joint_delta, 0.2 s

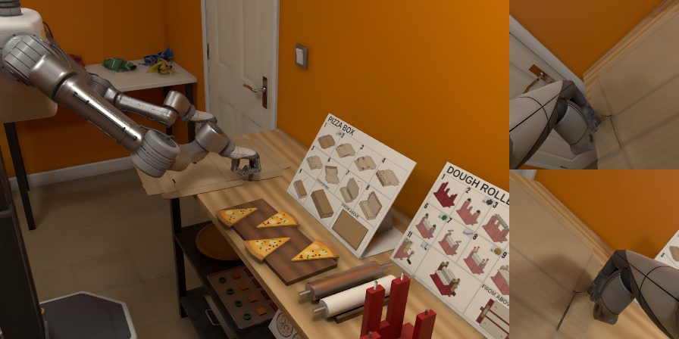R joints 41 38 -69 85 4 -56 77, 715 -190 14, 17 -9 -98, 99 2 17, 0, tips 23 48 87, 19 51 134, 6 47 80, -11 43 71. L joints 31 32 -52 85 1 -58 64, 711 204 14, 17 8 -98, -99 -1 -17, 0, tips 23 -48 87, 18 -53 135, 7 -47 80, -11 -43 71. Torso joints 892. Base. Camera 82 -1601 810, 38 81 -44, 91 -42 0

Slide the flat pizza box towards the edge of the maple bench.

R503505499511504495503500t500500500i499500500m501500500r500500500 L503505499511507490498500t500500501i500500500m500500500r500500500 B500500500
